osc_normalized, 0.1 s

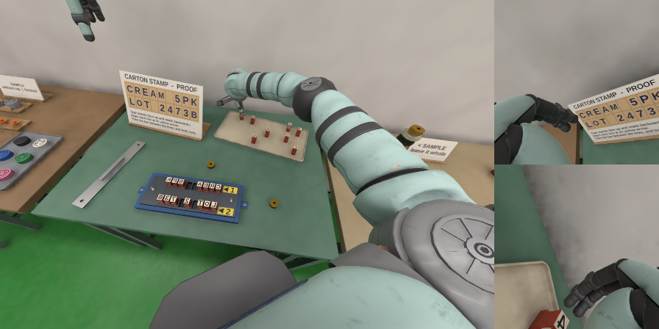R 722 -273 49, -6 -24 -97, 97 -23 0, 26, tips 13 20 104, 20 59 106, 5 59 105. L 541 64 414, 0 0 -100, -100 0 0, 81, tips 13 10 103, 20 -89 104, 5 -89 105. Base. Head -23 47. Camera 134 -31 505, 53 -27 -81, -38 -92 5

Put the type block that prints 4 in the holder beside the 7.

[-0.001, -0.003, -0.020, 0.000, 0.000, 0.000, 0.36, 0.000, 0.000, 0.000, 0.000, 0.000, 0.000, 0.000, 0.000, 0.000, 0.000, 0.000, 0.000, 0.000, 0.000, 0.000, -1.00, 0.000, 0.000, 0.000, 0.000, 0.000, 0.000, 0.000, 0.000, 0.000, 0.000, 0.000, 0.000, 0.000, 0.000]
